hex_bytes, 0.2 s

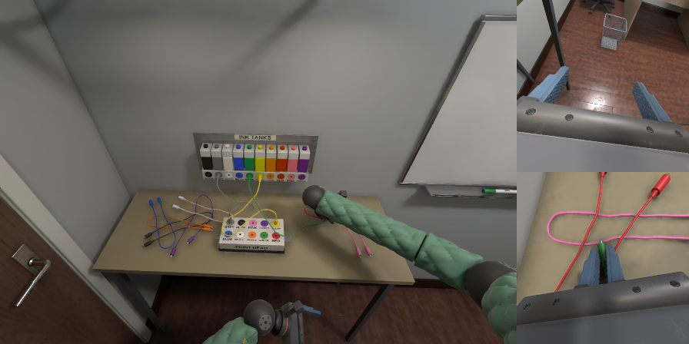R 318 804 653, 57 79 22, 37 -1 -93, 12. L 181 860 250, 86 50 -4, -4 0 -100, 99. Base. Camera 1673, 0 65 76, 100 0 0

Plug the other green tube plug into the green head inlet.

8247F97C081D7F87F2FFB800800800800800800187800800800
